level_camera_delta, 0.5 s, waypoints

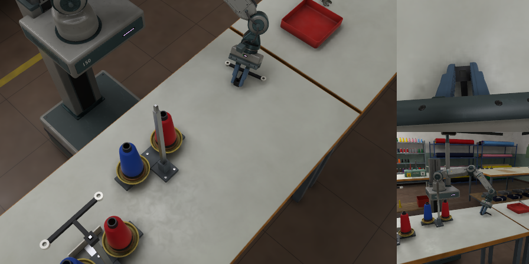R 150 1245 962, -27 83 -48, -87 0 49, 21. Base. Camera 1264, 0 86 51, 100 0 0

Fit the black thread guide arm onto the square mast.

R487438483500489500479
